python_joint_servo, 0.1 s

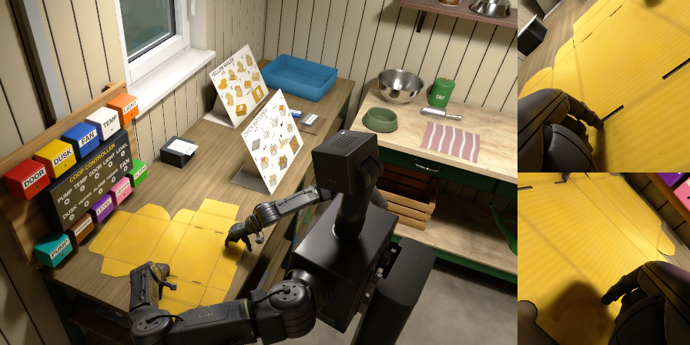R joints 39 49 -70 119 25 -62 51, 447 -120 22, 0 0 -100, 92 38 0, 54, tips 13 -11 103, 14 76 106, 5 37 63, -9 34 56, -18 32 51. L joints 71 43 -99 83 100 -32 -34, 548 147 13, 1 -1 -100, -46 89 -1, 56, tips 13 10 103, 13 -81 106, 5 -36 62, -9 -34 56, -18 -32 50. Torso joints 795. Base. Camera -116 712 1210, 39 -66 -64, -83 -56 6
right.servo_j([0.685, 0.851, -1.223, 2.083, 0.435, -1.082, 0.882])
right.gripper.move(0.054)
right.move_thumb(0.013, -0.011, 0.103)
right.move_index(0.014, 0.076, 0.106)
right.move_middle(0.005, 0.037, 0.063)
right.move_ring(-0.009, 0.034, 0.056)
right.move_little(-0.018, 0.032, 0.051)
left.servo_j([1.238, 0.756, -1.731, 1.445, 1.740, -0.565, -0.595])
left.gripper.move(0.056)
left.move_thumb(0.013, 0.010, 0.103)
left.move_index(0.013, -0.081, 0.106)
left.move_middle(0.005, -0.036, 0.062)
left.move_ring(-0.009, -0.034, 0.056)
left.move_little(-0.018, -0.032, 0.050)
torso.move(0.795)
base.move(0.000, 0.000, 0.000)

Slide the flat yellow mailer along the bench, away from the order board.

right.servo_j([0.824, 0.849, -1.245, 1.860, 0.738, -0.878, 0.518])
right.gripper.move(0.059)
right.move_thumb(0.013, -0.010, 0.103)
right.move_index(0.013, 0.088, 0.104)
right.move_middle(0.005, 0.036, 0.063)
right.move_little(-0.017, 0.032, 0.051)
left.servo_j([1.238, 0.753, -1.734, 1.439, 1.738, -0.569, -0.594])
left.gripper.move(0.053)
left.move_thumb(0.013, 0.011, 0.103)
left.move_index(0.013, -0.075, 0.107)
